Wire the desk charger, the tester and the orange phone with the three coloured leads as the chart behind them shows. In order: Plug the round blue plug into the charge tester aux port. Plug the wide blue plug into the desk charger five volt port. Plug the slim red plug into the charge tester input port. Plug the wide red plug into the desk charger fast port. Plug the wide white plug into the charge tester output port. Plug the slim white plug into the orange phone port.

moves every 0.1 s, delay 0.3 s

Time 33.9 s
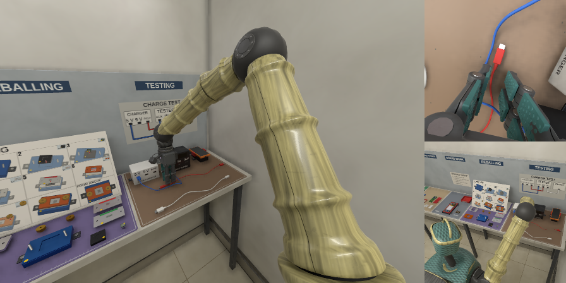C521 R447611412500600500440500580024e526490348

R496501492
R491501490
R489502491
R491504492
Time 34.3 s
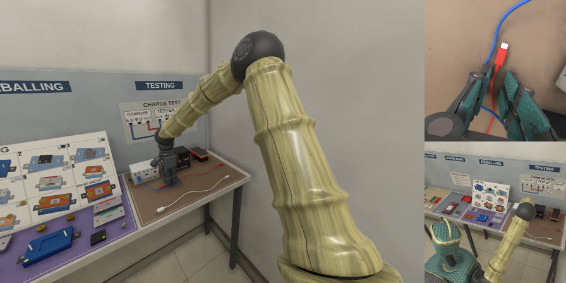C521 R447614410500600500440500580024e525490348

R494504495
hold
hold
R496503496
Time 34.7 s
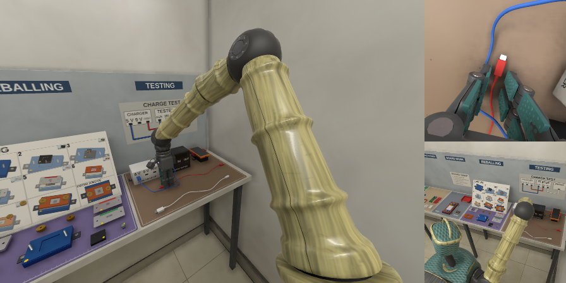C521 R444614408500600500440500580024e522489347

R496503496500501501493
R496502497
R497500498
hold
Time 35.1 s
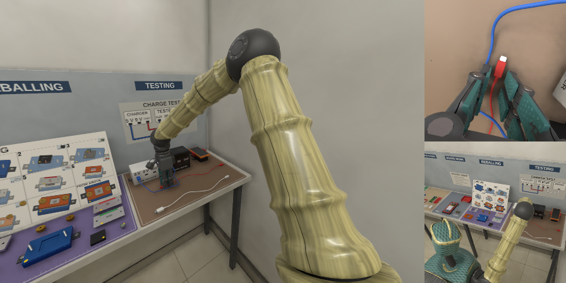C521 R444614408500600500440500580024e522489347

R501500500
R501501500
R501502500
hold
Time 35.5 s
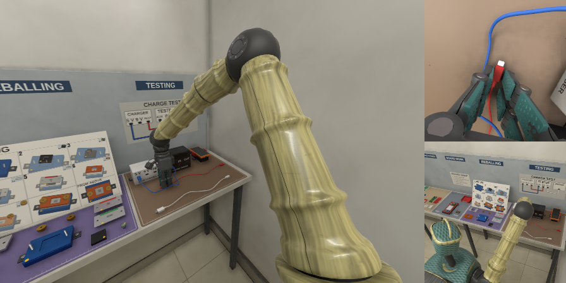C521 R443614407500600500440500580017e523489347

hold
R500502500500500499483
hold
hold
R501501500501500500500
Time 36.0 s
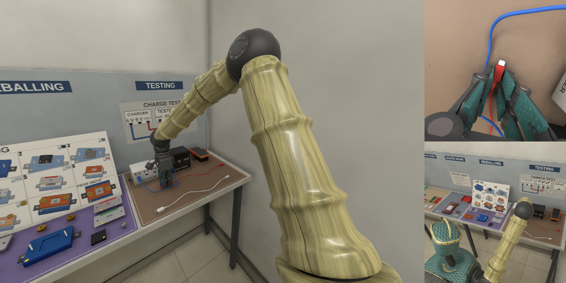C521 R443614407499600500441500581017e523489347

R500495499
R500485499
R500474500500506500500
R501467501500516500500
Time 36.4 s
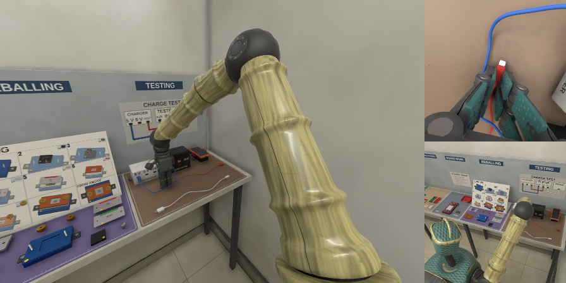C521 R443614407500600501441499581011e523489346

R504468505500524500500
R508475510500528500500
R512484515500530500500
R514493516500529500500
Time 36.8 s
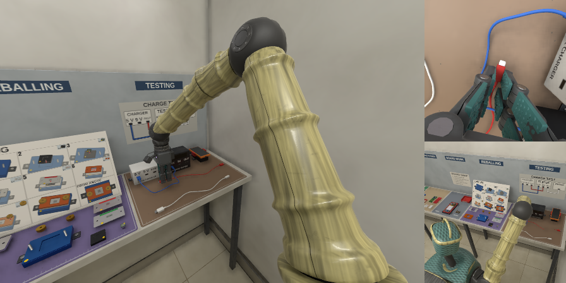C521 R444603408499600501454499589011e523484340

R515497517500529500500
R516499518500530499500
R516501518500530499500
R515501518500530500500
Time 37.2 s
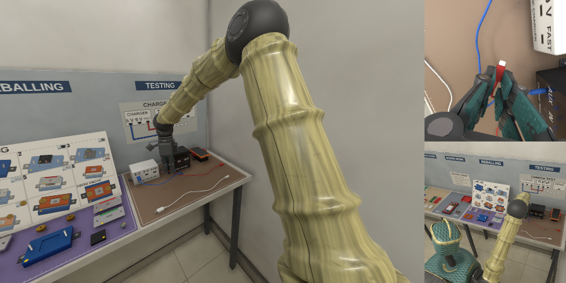C521 R449597414499600500496500600011e520481336

R516500518501530500500
R516500518501529500500
R514504519501529500500
R512510521500528499500
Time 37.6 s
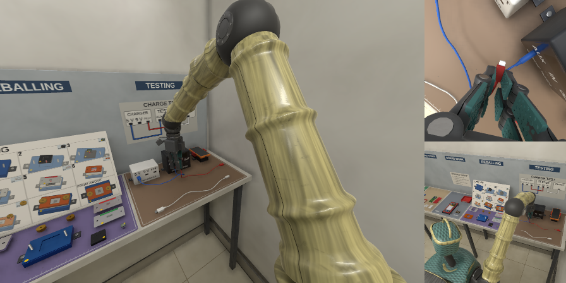C521 R457598423500600500546500589011e514482335

R506515518500522499500
R500515513500514500500
R498511506501507500500
hold
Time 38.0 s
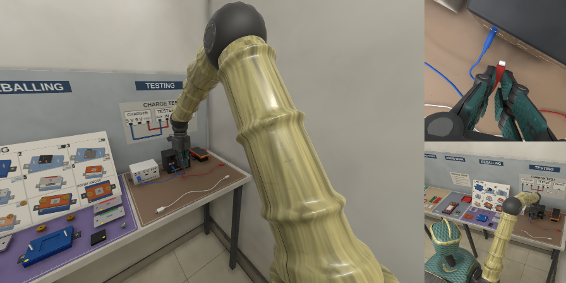C521 R461600431500600500575500567011e508485337

R499501500
hold
hold
hold
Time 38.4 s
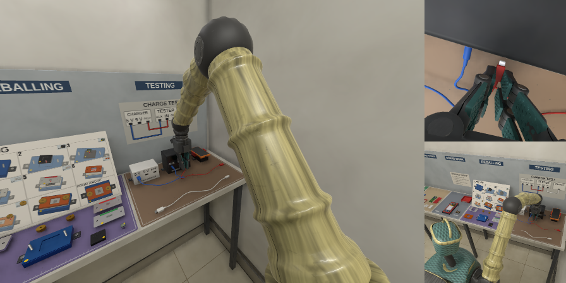C521 R461604433500600501581500559011e506487338

R500499499
R499498499
hold
hold
hold
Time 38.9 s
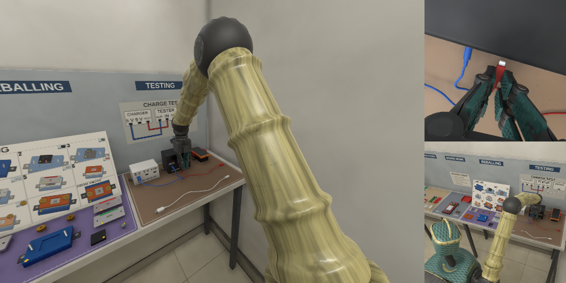C521 R461604433500600501580500559011e506487338

R498502501
R497503502
R496502502
R496501502
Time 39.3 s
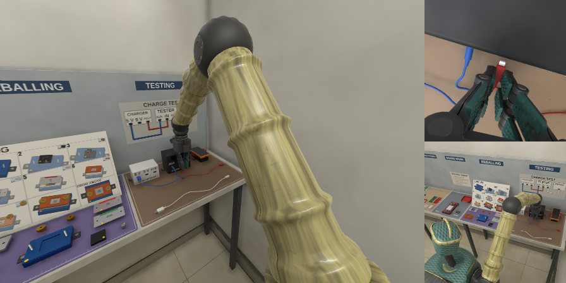C521 R460605433500600501580500559011e505487338

R497500502
R497500504
R497500504
R497500504
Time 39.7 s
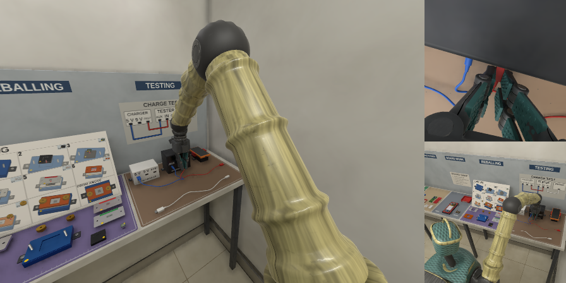C521 R459605434500600501580500559011e504489339

R496500505
R496500505
R495500507
R494500508
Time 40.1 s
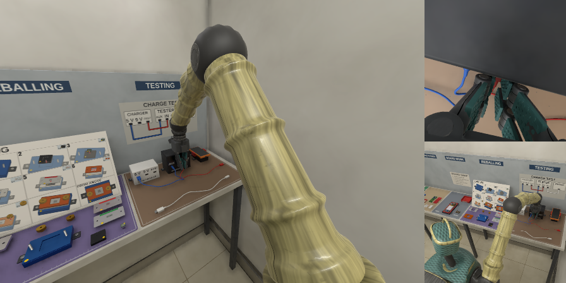C521 R457605436500600500580500559011e503490341

R494500507501500501500
hold
hold
R498500501
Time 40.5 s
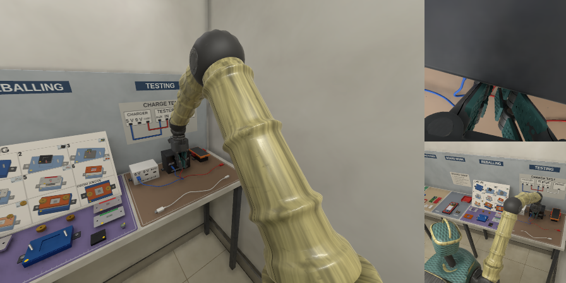C521 R457605437501600499580500559011e502491342

R501500498
R501500497
hold
R501500498
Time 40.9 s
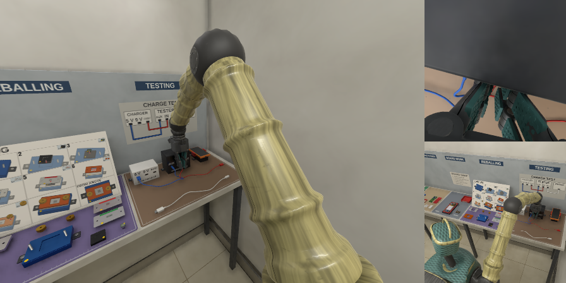C521 R457605436500600501581500559011e503490341

hold
R501499498499500500516
hold
hold
hold
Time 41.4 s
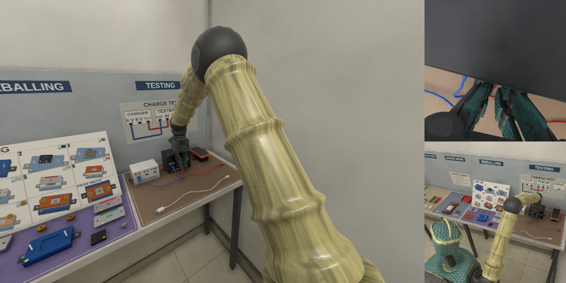C521 R457605436499600501581500559011e504490341

R500499499
R500489499
R502479498500501500500
R515479498500509500500
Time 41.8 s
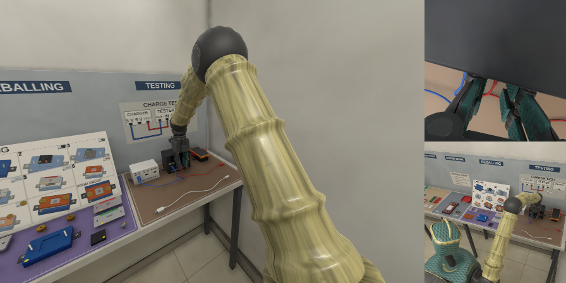C521 R458605436500600500581500559027e504490341

R529487498500519500500
R535494499500526500500
R533498500500529500500e495494488
R530499502500530499500
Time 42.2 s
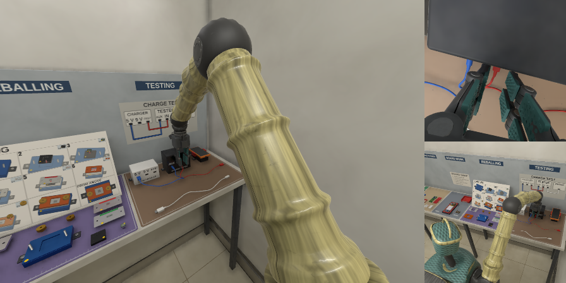C521 R464598435500600500588500547027e507486336

R527499505500530499500
R526499508500531500500
R526500511500530500500
R525500513500530499500
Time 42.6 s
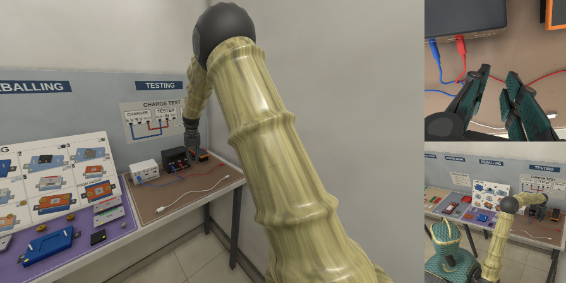C521 R476597436500600500599500510027e504484333

R522500515500530499500
R522500516500530500500
R525500518500530500500
R529500520500530500500
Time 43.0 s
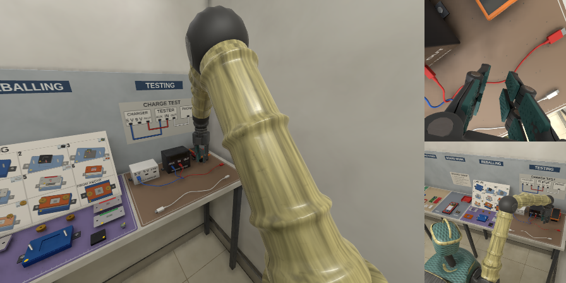C521 R487597441500600500594500465027e500487335

R531502522500527500500
R531511520500516499500
R527519517501506499500
R515522510501501500500
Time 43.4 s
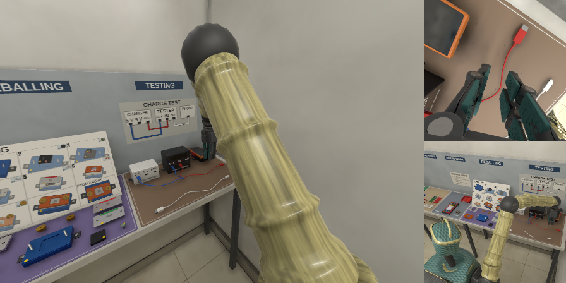C521 R500597451499600500566500425027e500492341

R505519503
R500511499
hold
R501500499
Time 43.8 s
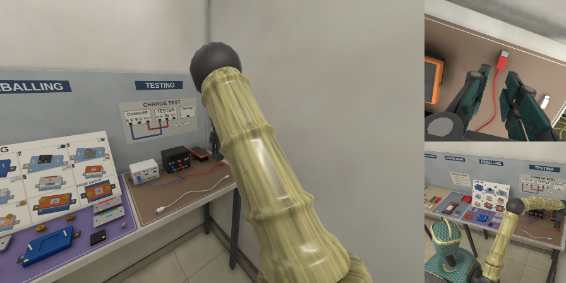C521 R508606456499600500562500421027e502496347

hold
hold
R501505499500501500500
R504510499
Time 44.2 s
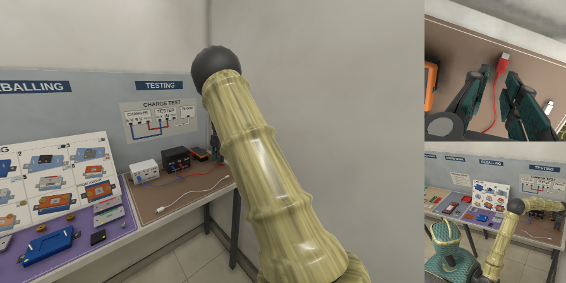C521 R508607456500600500562500421027e502497347

R504513499500501500500
R502513499
R500511499
R500509500
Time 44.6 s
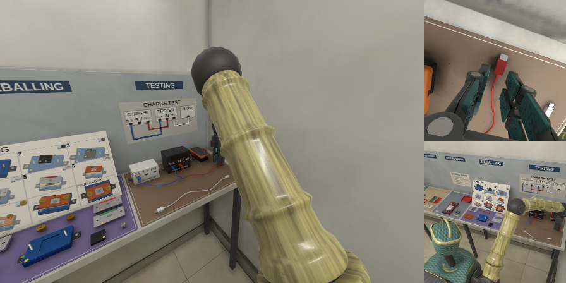C521 R509611455499600500561500421027e503498349

R500506500
hold
hold
R500501500500501500473
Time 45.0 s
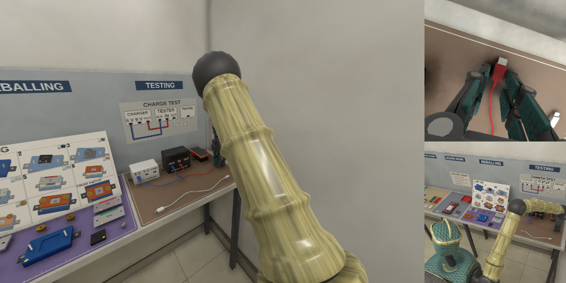C521 R509614455499600500561500420027e502499350

hold
hold
R499501500
hold
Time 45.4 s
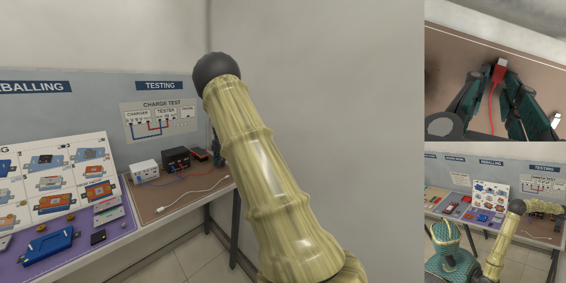C521 R510615455500600500560500420015e502499350

hold
R499496500
R499487500
R499474499500497500500
R498465498500493500500
R489466493500489500500
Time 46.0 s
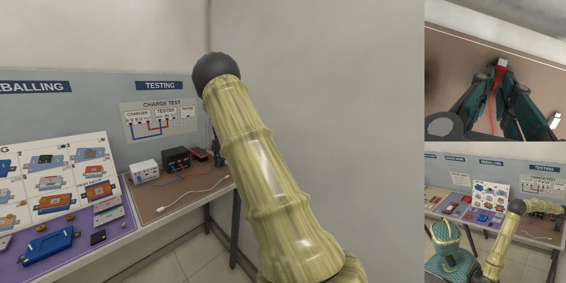C521 R509613455500600500560500420015e502498349

R474474484499484500500
R462484475499479499500e488485477
R455492471500475500500e487486476
R453498470500473500500e491487478
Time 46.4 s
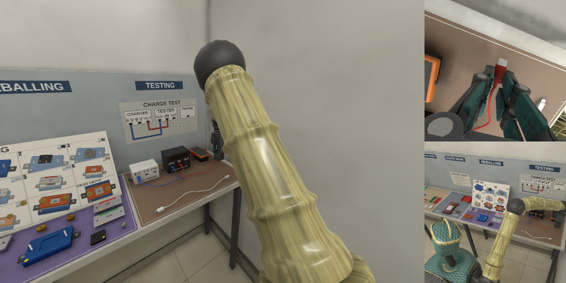C521 R506600453499600500569501428015e503492343

R454500471500472500500e495488481
R456501472500472500500e496490484
R455500472499472501500e497492486
R455500473499472501500
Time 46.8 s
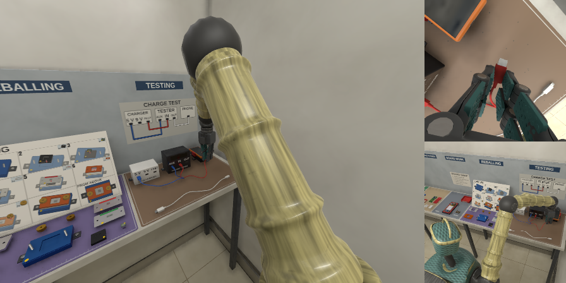C521 R485598439500600501593500464015e499486333

R456500473499472501500
R455500471500473500500
R454500471500473500500
R452500470500473501500
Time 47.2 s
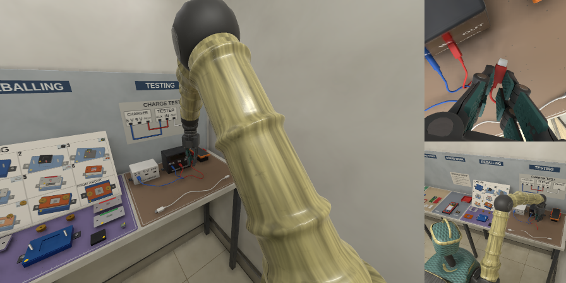C521 R465598427500600500600500506015e497483327

R451500470499474501500
R458504475499479500500
R466511485500485500500
R477515495500490501500
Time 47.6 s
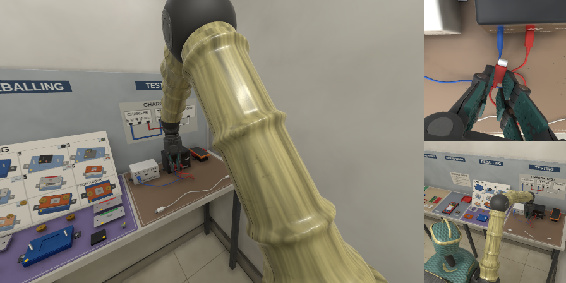C521 R447598416500600501591500541015e494481322

R488515502499495501500
R496510504500498501500
hold
R500500500
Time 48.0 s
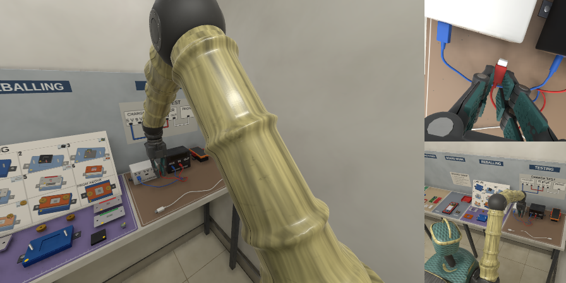C521 R434603411500600500580500559015e490484324

hold
hold
hold
R498500501
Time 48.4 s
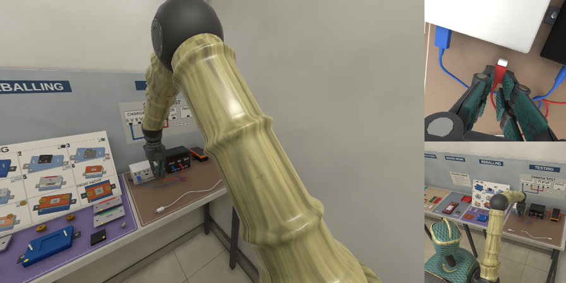C521 R434605411499600500580500560015e490485325

R495500503
R494501504
R496501504
R496500504
